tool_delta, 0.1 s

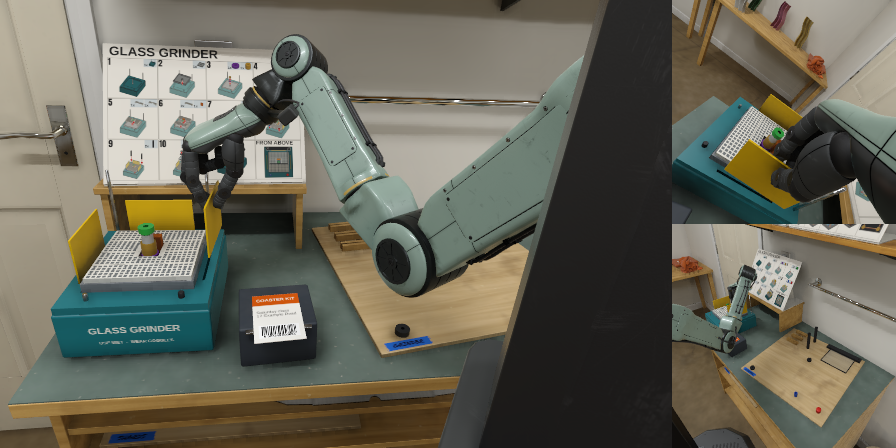R -194 293 673, -10 100 0, -99 -10 -9, 0, tips 20 47 148, 31 65 150, 8 64 150, -13 52 68. Base. Camera 509, 2 44 90, 100 -5 0

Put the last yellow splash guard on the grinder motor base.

R505512516499501495500t502515495i499494498m499493497r500500500 B500500500
